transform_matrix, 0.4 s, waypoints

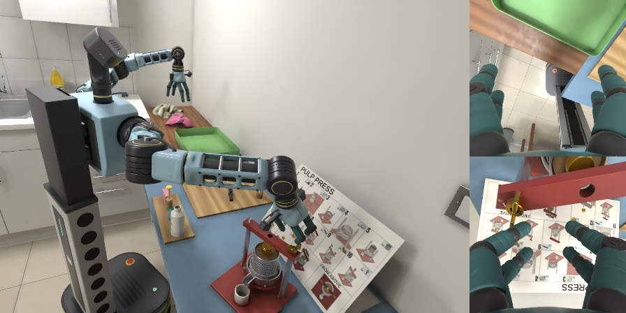R 197 -741 1029, 44 -10 -89, 22 97 0, 39, tips 18 -27 131, 19 28 131, -19 28 131, -19 -27 131. L 536 199 1132, 0 0 -100, 0 -100 0, 112, tips 19 66 131, 19 -66 131, -19 -66 131, -19 66 131. Base. Camera -354 -947 1508, 70 56 -45, 66 -75 10
right matrix: -0.869 0.223 0.441 0.197 0.200 0.975 -0.099 -0.741 -0.452 0.002 -0.892 1.029; gripper: 0.039; thumb: 0.018 -0.027 0.131; index: 0.019 0.028 0.131; middle: -0.019 0.028 0.131; ring: -0.019 -0.027 0.131
left matrix: 1.000 0.000 -0.002 0.536 0.000 -1.000 0.001 0.199 -0.002 -0.001 -1.000 1.132; gripper: 0.112; thumb: 0.019 0.066 0.131; index: 0.019 -0.066 0.131; middle: -0.019 -0.066 0.131; ring: -0.019 0.066 0.131
base: 0.000 0.000 0.000

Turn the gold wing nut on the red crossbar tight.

right matrix: -0.869 0.221 0.442 0.191 0.198 0.975 -0.100 -0.753 -0.453 0.001 -0.892 1.028; gripper: 0.043; thumb: 0.019 -0.032 0.131; index: 0.019 0.029 0.130; ring: -0.019 -0.028 0.131
left matrix: 1.000 0.000 -0.003 0.536 0.000 -1.000 0.001 0.199 -0.003 -0.001 -1.000 1.132
